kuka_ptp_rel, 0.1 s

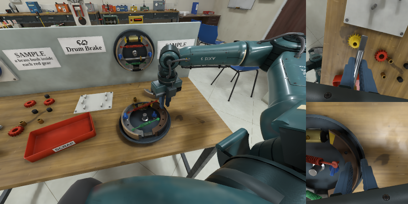R joints 106 61 -106 118 -85 84 -122, 400 -259 84, 1 0 -100, -6 -100 0, 18. L joints 103 51 -97 68 96 -97 -91, 544 392 154, 0 0 -100, 96 -30 0, 10. Torso joints 303. Base. Head -29 43. Camera 102 -40 436, 65 -35 -68, -48 -88 0

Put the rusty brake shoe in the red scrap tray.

R: PTP_REL {A1 -0.55, A2 0.19, A3 -0.27, A4 0.24, A5 -0.65, A6 -0.53, A7 0.32}
L: GRIP(0.0)
